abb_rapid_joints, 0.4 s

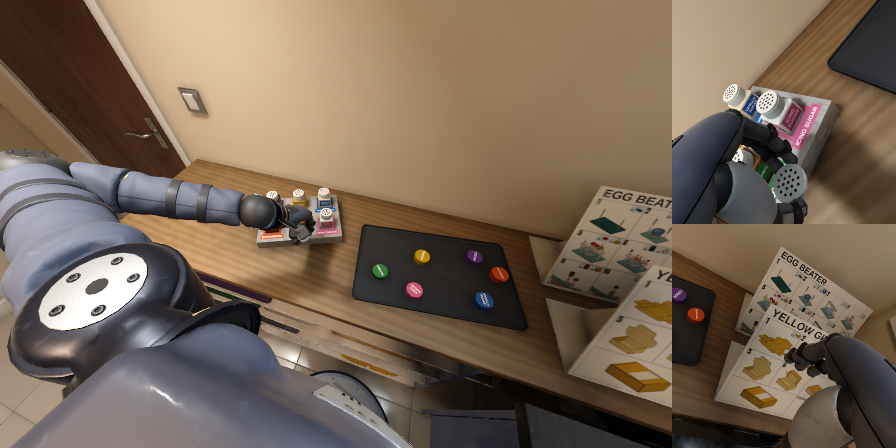R joints 58 105 -32 132 -86 73 -146, 378 -381 370, 0 0 -100, 100 0 0, 96, tips 15 -12 123, 21 106 124, 4 106 125, -13 107 122, -28 104 102. L joints 84 91 -115 135 28 -50 73, 390 342 102, 0 0 -100, -100 -6 0, 30, tips 15 -22 124, 24 -67 125, 6 -68 125, -10 -42 56, -22 -41 51. Torso joints 838. Base. Head 34 50. Camera 114 42 635, 53 35 -77, 55 -83 0
T_ROB_R: MoveAbsJ [58.2,104.9,-32.5,131.6,-86.4,73.0,-145.7], vmax, fine, tool0;
T_ROB_R: g_MoveTo 96.0;
T_ROB_R: Set_thumb [14.9,-12.0,123.1];
T_ROB_R: Set_index [21.1,105.6,124.2];
T_ROB_R: Set_middle [4.0,106.3,125.3];
T_ROB_R: Set_ring [-12.5,106.7,121.6];
T_ROB_R: Set_little [-28.2,104.4,102.2];
T_ROB_L: MoveAbsJ [83.9,90.5,-115.4,135.1,28.3,-50.2,72.7], vmax, fine, tool0;
T_ROB_L: g_MoveTo 29.9;
T_ROB_L: Set_thumb [14.9,-22.5,124.5];
T_ROB_L: Set_index [24.2,-67.1,125.4];
T_ROB_L: Set_middle [6.5,-67.8,125.2];
T_ROB_L: Set_ring [-9.7,-42.0,56.0];
T_ROB_L: Set_little [-21.6,-41.3,51.2];
Set_torso [838.2];
Set_base [0.0,0.0,0.0];
Set_head [33.5,50.4];

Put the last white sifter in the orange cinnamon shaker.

T_ROB_R: MoveAbsJ [58.2,104.8,-32.5,131.6,-86.5,73.0,-145.7], vmax, fine, tool0;
T_ROB_L: MoveAbsJ [83.9,100.8,-109.1,127.0,39.2,-48.0,66.5], vmax, fine, tool0;
T_ROB_L: g_MoveTo 14.9;
T_ROB_L: Set_thumb [15.7,-37.4,120.7];
T_ROB_L: Set_index [23.1,-59.8,123.7];
T_ROB_L: Set_middle [6.3,-61.5,123.0];
T_ROB_L: Set_ring [-10.6,-43.5,55.5];
T_ROB_L: Set_little [-21.5,-41.9,50.6];
